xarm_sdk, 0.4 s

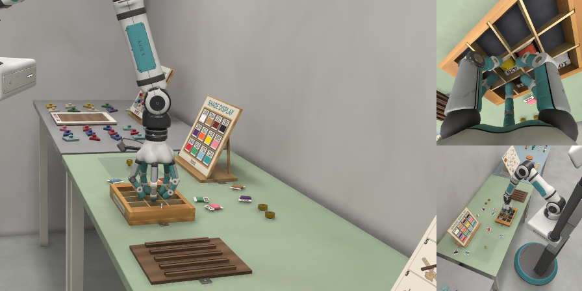R 525 36 910, 0 0 -100, 94 34 0, 48, tips 0 -33 147, 31 -10 146, 19 26 146, -19 26 146, -31 -10 146. Base. Camera 628 -1532 1394, 4 98 -21, 100 -3 6
arm.set_servo_cartesian([525.3, 36.4, 910.0, -180.0, 0.0, 110.1])
arm.set_gripper_position(260)
arm.move_thumb(0.0, -32.7, 146.5)
arm.move_index(30.7, -9.7, 146.3)
arm.move_middle(18.7, 25.8, 146.2)
arm.move_ring(-18.8, 26.0, 146.4)
arm.move_little(-30.9, -10.3, 146.3)
base.move(0.0, 0.0, 0.0)

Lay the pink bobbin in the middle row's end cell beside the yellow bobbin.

arm.set_servo_cartesian([549.8, 41.5, 933.8, -179.9, 0.1, 91.0])
arm.set_gripper_position(283)
arm.move_thumb(0.0, -33.8, 146.5)
arm.move_index(32.7, -10.7, 146.2)
arm.move_middle(20.7, 27.7, 146.2)
arm.move_ring(-19.8, 28.0, 146.4)
arm.move_little(-32.8, -10.3, 146.3)
